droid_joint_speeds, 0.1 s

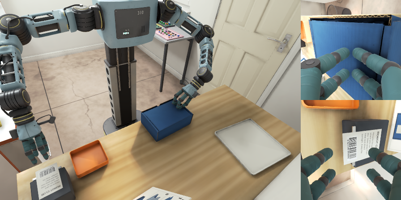R joints 86 92 -114 87 98 -33 -13, 466 -561 919, 50 2 -87, 87 4 50, 50, tips 19 -33 131, 19 33 131, -19 33 131, -19 -33 131. L joints 50 52 -78 93 111 -46 -72, 446 104 877, 0 -72 -69, -3 69 -72, 3, tips 19 10 131, 19 -10 131, -19 -10 131, -19 9 131. Torso joints 773. Base. Camera 951 -404 1513, -63 41 -66, 50 86 5

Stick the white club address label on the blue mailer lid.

[-0.20, -0.30, -0.13, -0.32, 0.33, 0.30, -0.20, 0.55, 0.000, 0.000, 0.000, 0.000, 0.000, 0.000, 0.000, 0.000, 0.000, 0.000, 0.000, 0.000, 0.00, 0.00, 0.00, 0.00, 0.00, 0.00, 0.00, 0.97, 0.000, 0.000, 0.000, 0.000, 0.000, 0.000, 0.000, 0.000, 0.000, 0.000, 0.000, 0.000, 0.000, 0.000, 0.000, 0.00]
